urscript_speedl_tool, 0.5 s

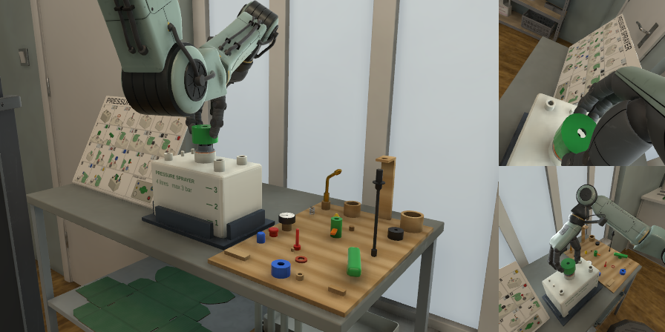R -103 158 985, -12 99 -10, -62 0 78, 51, tips 19 21 149, 31 90 150, 8 91 150, -14 52 67. Base. Camera 385, 0 24 97, 100 1 0

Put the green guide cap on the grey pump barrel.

speedl(in_tool([-0.009, 0.000, 0.056, 0.00, 0.00, 0.00]), a=5)
rq_move(175)
set_thumb([0.000, 0.000, 0.000])
set_index([0.000, 0.000, 0.000])
set_middle([0.000, 0.000, 0.000])
set_ring([0.000, 0.000, 0.000])
set_base([0.000, 0.000, 0.000])
